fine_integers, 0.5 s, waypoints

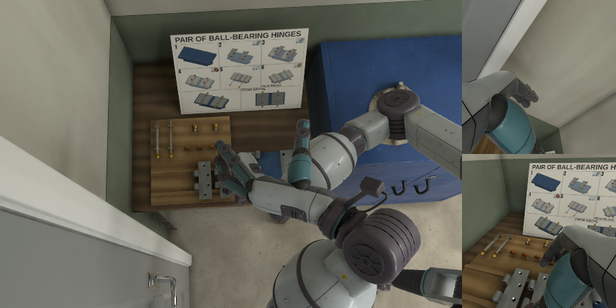R 710 -209 105, 50 17 -85, 33 -94 1, 47, tips 21 12 153, 21 104 155, 8 54 93. L 617 -146 706, 43 -82 -37, -85 -51 15, 119, tips 21 14 152, 30 -130 154, 6 -130 154. Base. Camera 602 88 1385, 8 -27 -96, -96 -29 0
70953,-20938,10541,-28987,-5013,-8296,4691,2140,1181,15333,2142,10390,15482,844,5433,9270,61690,-14600,70603,19359,-9709,11961,11900,2145,1353,15194,2992,-12959,15360,580,-13010,15448,0,0,0

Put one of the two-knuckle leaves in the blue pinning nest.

79889,-18446,7625,-29014,-5031,-8337,4523,2139,1275,15333,2142,10287,15482,845,5434,9342,61629,-14604,70699,19395,-9677,11926,11900,2133,1348,15194,2993,-12955,15362,573,-13005,15449,28,-19,2
